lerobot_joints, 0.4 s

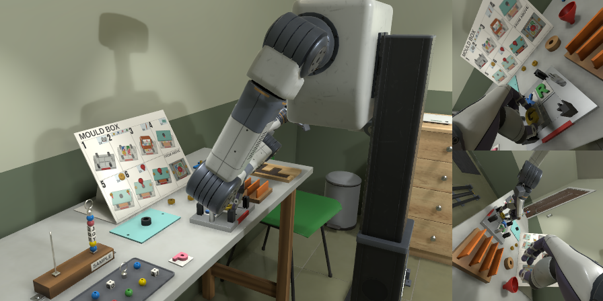R joints -22 34 17 111 96 -68 -102, 394 -287 155, 50 27 -83, 5 94 33, 15, tips 15 32 125, 24 61 125, 6 62 125, -10 40 66, -22 39 60. L joints 27 11 -86 104 -11 -106 79, 343 -10 53, -1 25 -97, -100 -5 0, 19, tips 15 -23 124, 15 -68 126, 7 -45 63, -10 -42 57, -22 -42 51. Torso joints 859. Base. Camera -198 970 574, 46 -83 -30, -87 -49 1
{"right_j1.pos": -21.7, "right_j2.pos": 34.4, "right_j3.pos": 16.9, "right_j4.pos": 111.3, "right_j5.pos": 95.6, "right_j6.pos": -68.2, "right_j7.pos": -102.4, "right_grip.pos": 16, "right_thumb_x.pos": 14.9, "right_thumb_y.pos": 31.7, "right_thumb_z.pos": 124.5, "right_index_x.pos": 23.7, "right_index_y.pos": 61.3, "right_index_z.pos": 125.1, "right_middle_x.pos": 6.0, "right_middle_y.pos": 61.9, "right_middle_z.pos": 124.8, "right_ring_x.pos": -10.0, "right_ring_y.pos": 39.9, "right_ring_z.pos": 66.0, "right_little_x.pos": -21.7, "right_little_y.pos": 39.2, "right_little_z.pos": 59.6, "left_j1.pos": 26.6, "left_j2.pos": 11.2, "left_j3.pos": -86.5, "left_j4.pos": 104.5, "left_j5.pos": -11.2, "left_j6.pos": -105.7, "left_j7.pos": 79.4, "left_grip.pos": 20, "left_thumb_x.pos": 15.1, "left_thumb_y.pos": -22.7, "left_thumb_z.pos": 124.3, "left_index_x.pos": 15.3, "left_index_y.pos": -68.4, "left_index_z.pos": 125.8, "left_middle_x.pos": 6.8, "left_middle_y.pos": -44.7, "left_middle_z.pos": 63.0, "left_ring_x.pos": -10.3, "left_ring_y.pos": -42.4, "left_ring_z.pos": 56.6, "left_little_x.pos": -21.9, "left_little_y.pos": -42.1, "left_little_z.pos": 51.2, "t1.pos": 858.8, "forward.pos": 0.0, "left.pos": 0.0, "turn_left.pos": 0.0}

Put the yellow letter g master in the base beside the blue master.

{"right_j1.pos": -21.7, "right_j2.pos": 34.4, "right_j3.pos": 16.9, "right_j4.pos": 111.3, "right_j5.pos": 95.6, "right_j6.pos": -68.2, "right_j7.pos": -102.4, "right_grip.pos": 15, "right_thumb_x.pos": 15.0, "right_thumb_y.pos": 31.7, "right_thumb_z.pos": 124.1, "right_index_x.pos": 23.7, "right_index_y.pos": 61.5, "right_index_z.pos": 125.1, "right_middle_x.pos": 6.0, "right_middle_y.pos": 62.0, "right_middle_z.pos": 124.9, "right_ring_x.pos": -10.1, "right_ring_y.pos": 39.9, "right_ring_z.pos": 66.3, "right_little_x.pos": -21.2, "right_little_y.pos": 39.2, "right_little_z.pos": 60.1, "left_j1.pos": 25.7, "left_j2.pos": 11.3, "left_j3.pos": -86.8, "left_j4.pos": 102.2, "left_j5.pos": -11.8, "left_j6.pos": -103.0, "left_j7.pos": 80.2, "left_grip.pos": 5, "left_thumb_x.pos": 15.1, "left_thumb_y.pos": -26.6, "left_thumb_z.pos": 123.3, "left_index_x.pos": 15.3, "left_index_y.pos": -64.4, "left_index_z.pos": 124.8, "left_middle_x.pos": 6.8, "left_middle_y.pos": -44.7, "left_middle_z.pos": 65.0, "left_ring_x.pos": -9.9, "left_ring_y.pos": -42.7, "left_ring_z.pos": 57.5, "left_little_x.pos": -20.9, "left_little_y.pos": -41.1, "left_little_z.pos": 53.1, "t1.pos": 858.8, "forward.pos": 0.0, "left.pos": -0.1, "turn_left.pos": 0.0}
